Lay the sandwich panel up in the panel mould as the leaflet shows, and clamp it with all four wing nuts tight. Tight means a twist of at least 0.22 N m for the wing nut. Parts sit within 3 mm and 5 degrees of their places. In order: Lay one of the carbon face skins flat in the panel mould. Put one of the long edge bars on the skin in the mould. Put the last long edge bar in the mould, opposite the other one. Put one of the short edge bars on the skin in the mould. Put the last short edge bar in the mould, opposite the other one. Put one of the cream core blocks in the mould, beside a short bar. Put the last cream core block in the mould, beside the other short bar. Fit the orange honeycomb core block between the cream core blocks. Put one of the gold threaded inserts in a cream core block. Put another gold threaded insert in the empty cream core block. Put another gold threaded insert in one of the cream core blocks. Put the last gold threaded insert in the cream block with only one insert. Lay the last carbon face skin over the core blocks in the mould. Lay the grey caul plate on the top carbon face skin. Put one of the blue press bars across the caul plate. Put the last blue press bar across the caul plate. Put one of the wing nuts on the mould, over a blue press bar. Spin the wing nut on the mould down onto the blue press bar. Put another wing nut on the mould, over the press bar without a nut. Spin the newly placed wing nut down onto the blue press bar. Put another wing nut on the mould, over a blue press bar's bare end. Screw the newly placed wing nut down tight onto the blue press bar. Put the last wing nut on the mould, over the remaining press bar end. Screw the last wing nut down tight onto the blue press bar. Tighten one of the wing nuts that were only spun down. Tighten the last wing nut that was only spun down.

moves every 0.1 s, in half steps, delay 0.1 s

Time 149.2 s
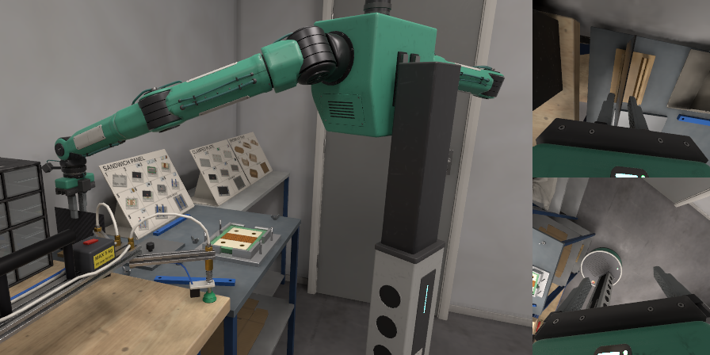C514 R629533652500600500593500536110e712500613 L353610528500600501532499595024e434524492

hold
hold
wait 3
L504496497
hold
L504496497
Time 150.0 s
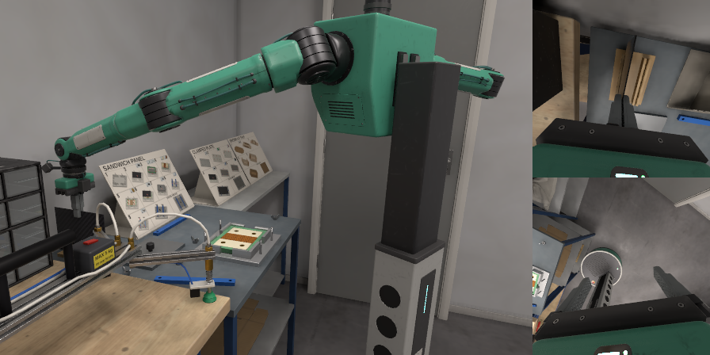C514 R629533652500600500593500536110e712500613 L353610528500600501532499595001e434523492

hold
hold
L504470497
L505442498
L516418500500506500500
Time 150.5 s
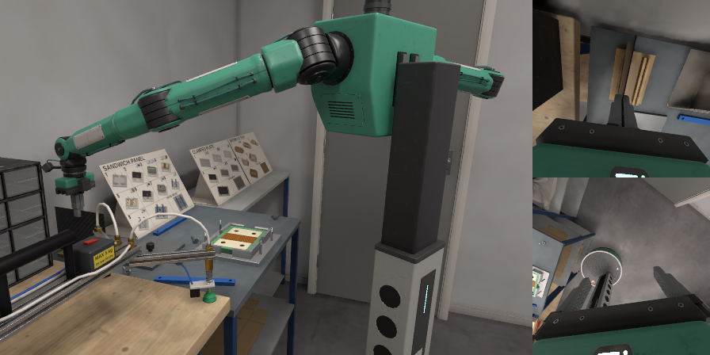C514 R629533652500600500593500536110e712500613 L353608528500600500532500595001e433523490

L536414506500512496500
L568436512498524492500
L598468522498534487500
L614488526499540486500
L616490525500540484500
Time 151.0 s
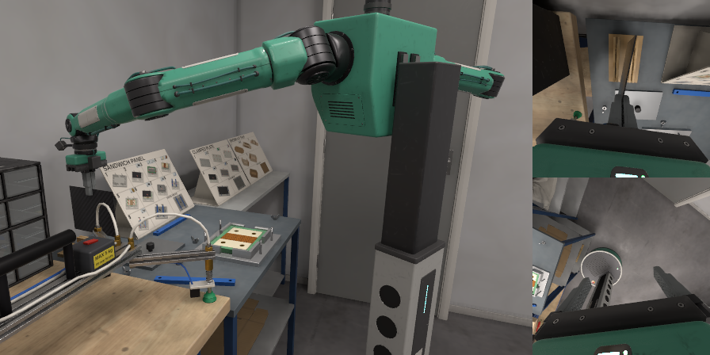C514 R629533652500600500593500536110e712500613 L366592530504600498546499589001e432514472

L617492523500540484500
L616492522501540485500
L615490524502540483500
L616490525503540481500e501494489
L616490525503540481500
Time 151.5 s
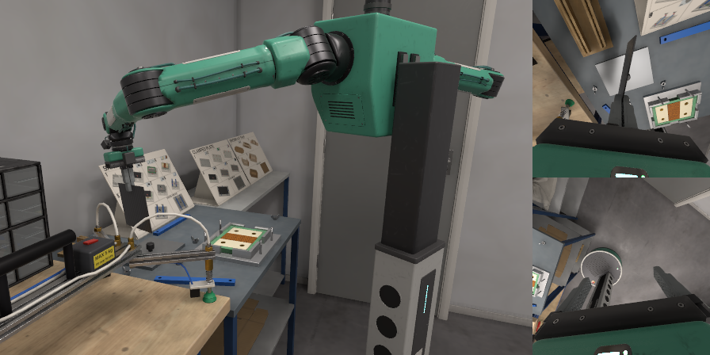C514 R629533652500600500593500536110e712500613 L396590536516599495574492566001e434512462

L614490526505540482500
L614490526507540483500
L615490524508540481500
L615490524508540481500
L614490526508538481500
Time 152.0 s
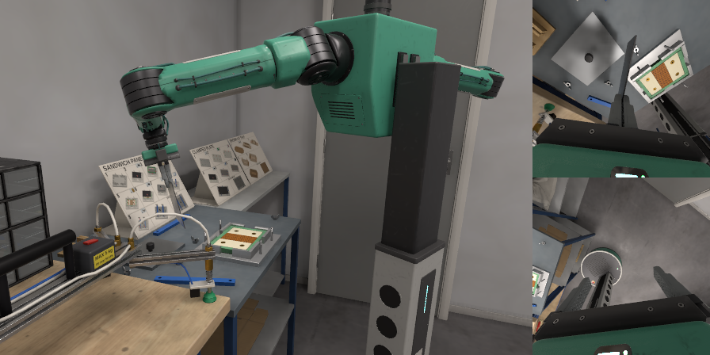C514 R629533652500600500593500536110e712500613 L425588543527596491591478535001e434513460

L614490526510538482500
L615488524511538481500
L615488524511538481500
L613490523511536481500
L609502521513534480500e500524534
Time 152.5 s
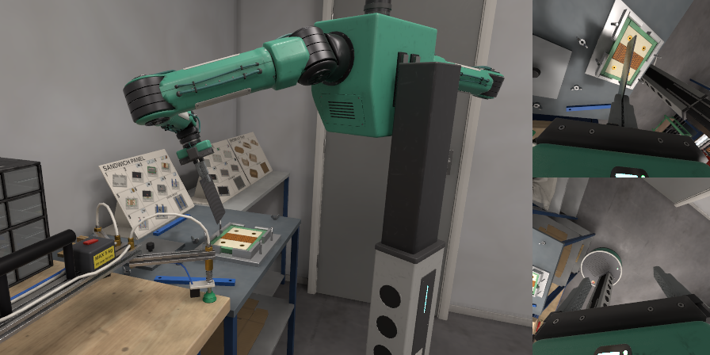C514 R629533652500600500593500536110e712500613 L455585549538591487592461500001e434517465

L603518520513532480500
L580550516510526485500
L553576511508518490500
L528580504
L510564499
